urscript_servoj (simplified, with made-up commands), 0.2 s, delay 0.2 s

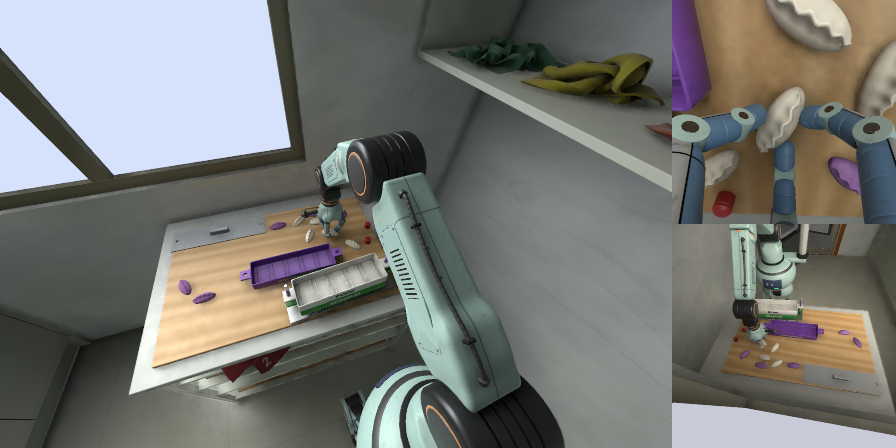R joints -2 50 78 1 47 32, 585 25 860, -2 1 -100, 86 -51 -2, 29, tips 0 -24 146, 19 11 145, -18 11 145. Torso joints 302. Base. Camera 44 185 1552, 62 -21 -76, -32 -95 0
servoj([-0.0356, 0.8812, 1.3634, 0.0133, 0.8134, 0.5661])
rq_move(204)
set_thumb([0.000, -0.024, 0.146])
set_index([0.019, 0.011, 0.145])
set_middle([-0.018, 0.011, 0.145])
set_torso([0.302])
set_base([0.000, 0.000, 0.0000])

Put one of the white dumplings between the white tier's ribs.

servoj([-0.0296, 0.7069, 1.5705, -0.0259, 0.7742, 0.7679])
rq_move(231)
set_thumb([0.000, -0.017, 0.143])
set_index([0.012, 0.006, 0.143])
set_middle([-0.013, 0.007, 0.143])
